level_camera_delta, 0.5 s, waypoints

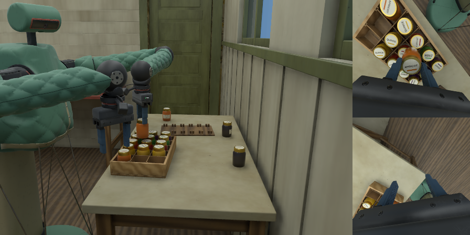R -181 316 853, 0 100 1, -74 0 -68, 70. L -145 348 1261, -1 100 0, -47 0 88, 46. Base. Camera 526, 0 26 97, 100 0 0

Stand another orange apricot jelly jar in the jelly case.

R500500500 L504509357499500500490 B500500500
